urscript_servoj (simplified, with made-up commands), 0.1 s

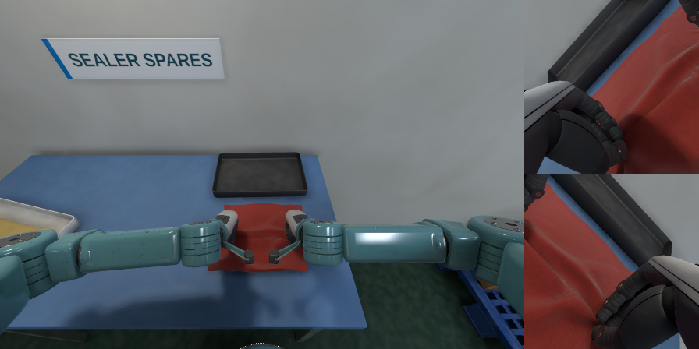R joints 63 34 -91 122 17 -85 87, 421 -83 814, 1 0 -100, 100 8 1, 2, tips 15 31 123, 21 49 123, 4 49 124. L joints 57 34 -85 122 15 -87 82, 420 87 813, 1 0 -100, -100 6 -1, 0, tips 17 -43 120, 21 -58 122, 5 -48 124. Torso joints 290. Base. Head 0 46. Camera 155 0 1346, 70 0 -72, 0 -100 0
right: servoj([1.1055, 0.5867, -1.5970, 2.1219, 0.2998, -1.4841, 1.5169])
right: rq_move(249)
right: set_thumb([0.015, 0.031, 0.123])
right: set_index([0.021, 0.049, 0.123])
right: set_middle([0.004, 0.049, 0.124])
left: servoj([0.9960, 0.5914, -1.4830, 2.1280, 0.2576, -1.5172, 1.4382])
left: rq_move(255)
left: set_thumb([0.017, -0.043, 0.120])
left: set_index([0.021, -0.058, 0.122])
left: set_middle([0.005, -0.048, 0.124])
set_torso([0.290])
set_base([0.000, 0.000, 0.0000])
set_head([0.0015, 0.8016])

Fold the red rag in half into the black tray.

right: servoj([1.1017, 0.5897, -1.5986, 2.1166, 0.2954, -1.4762, 1.5176])
right: rq_move(255)
right: set_thumb([0.019, 0.059, 0.112])
right: set_index([0.019, 0.032, 0.115])
right: set_middle([0.005, 0.039, 0.119])
left: servoj([0.9942, 0.5921, -1.4841, 2.1245, 0.2556, -1.5133, 1.4386])
left: set_thumb([0.019, -0.061, 0.111])
left: set_index([0.020, -0.049, 0.119])
left: set_middle([0.005, -0.039, 0.120])
set_head([0.0026, 0.8023])
